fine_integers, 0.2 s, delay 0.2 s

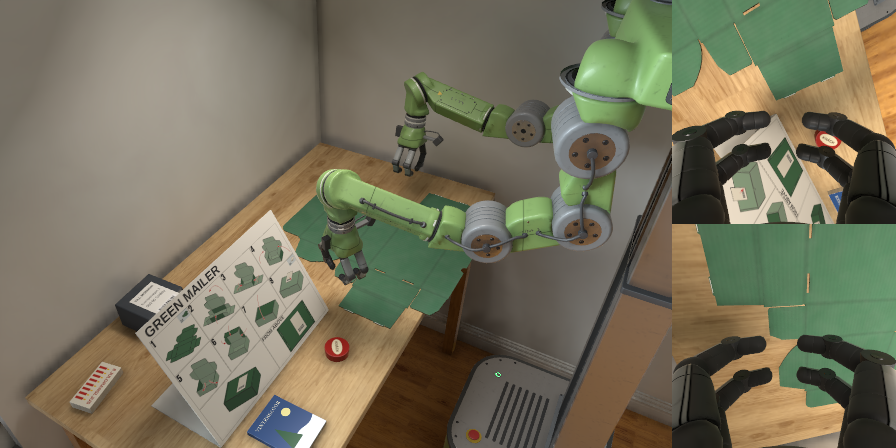R 548 -185 125, 0 16 -99, 3 99 16, 28, tips 18 -24 131, 18 20 131, -18 20 131, -18 -20 131. L 502 293 142, 1 -9 -100, -88 47 -5, 28, tips 18 24 131, 18 -21 130, -18 -21 130, -18 21 130. Base. Camera 46 1112 1042, 39 -67 -63, -87 -49 -1
54826,-18480,12522,-548,-31302,-2527,2798,1842,-2363,13071,1842,2035,13062,-1842,2035,13062,-1842,-2035,13062,50220,29255,14194,16002,-26615,1276,2834,1843,2383,13058,1842,-2051,13043,-1842,-2051,13043,-1842,2067,13038,0,0,0

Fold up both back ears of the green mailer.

54761,-18406,12565,-554,-31335,-2487,1905,1842,-2125,12926,1842,1561,12860,-1842,1561,12860,-1842,-1569,12860,52813,24241,13427,8909,-29826,1885,1833,1843,2076,12916,1842,-1571,12845,-1842,-1572,12846,-1842,1603,12836,-5,9,-2
